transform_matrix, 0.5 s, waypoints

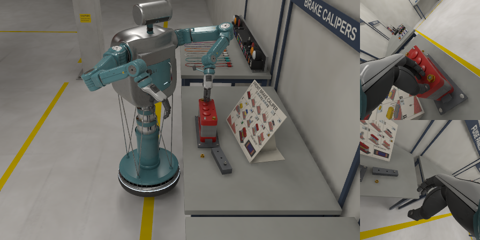R 577 -393 319, 0 0 -100, 98 17 0, 59, tips 15 10 125, 24 84 125, 6 84 125. L 454 82 168, 0 0 -100, -71 70 0, 24, tips 17 -26 125, 24 -65 125, 7 -65 125. Base. Camera 1530 -1235 1074, -59 61 -53, 71 70 1
right matrix: -0.174 0.985 0.002 0.577 0.985 0.174 0.003 -0.393 0.003 0.002 -1.000 0.319; gripper: 0.059; thumb: 0.015 0.010 0.125; index: 0.024 0.084 0.125; middle: 0.006 0.084 0.125
left matrix: -0.702 -0.712 0.004 0.454 -0.712 0.702 0.001 0.082 -0.004 -0.002 -1.000 0.168; gripper: 0.024; thumb: 0.017 -0.026 0.125; index: 0.024 -0.065 0.125; middle: 0.007 -0.065 0.125
base: 0.000 0.000 0.000

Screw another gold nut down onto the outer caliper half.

right matrix: -0.174 0.985 0.001 0.578 0.985 0.174 0.003 -0.393 0.003 0.001 -1.000 0.318; middle: 0.007 0.084 0.125
left matrix: -0.682 -0.732 0.002 0.417 -0.732 0.682 0.003 0.054 -0.004 0.000 -1.000 0.167; gripper: 0.021; thumb: 0.014 -0.029 0.125; middle: 0.006 -0.065 0.125
